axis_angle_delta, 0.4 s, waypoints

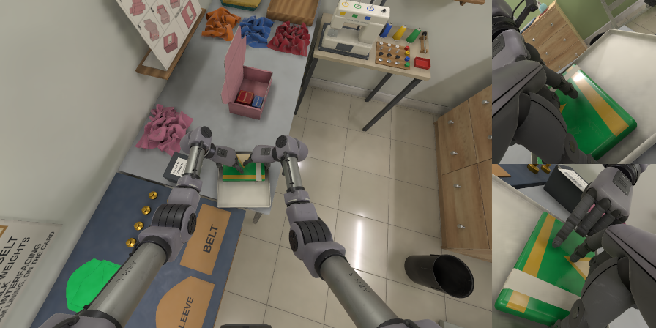R 533 -43 827, 4 18 -98, 17 97 18, 59, tips 15 -4 124, 25 96 125, 5 44 74, -11 40 66, -27 38 60. L 516 65 828, -3 -18 -98, 16 97 -18, 58, tips 15 3 125, 25 -96 126, 5 -44 74, -11 -40 66, -27 -37 60. Base. Head 0 69. Camera 216 0 1654, 36 0 -93, 0 -100 0

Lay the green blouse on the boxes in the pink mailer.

right position: 0.0 0.5 -0.1; gripper: 5.8; thumb: 0.0 0.0 0.0; index: 0.0 0.0 0.0; middle: 0.0 0.0 -0.1; ring: 0.0 0.0 0.1; little: 0.0 -0.1 0.0
left position: -0.1 -0.5 -0.1; gripper: 5.8; thumb: 0.0 -0.1 0.0; index: 0.0 -0.1 0.0; middle: 0.0 0.0 0.0; ring: 0.0 0.0 0.0; little: 0.0 -0.1 0.0
base: 0.0 0.0 0.0
head: -0.1 0.0
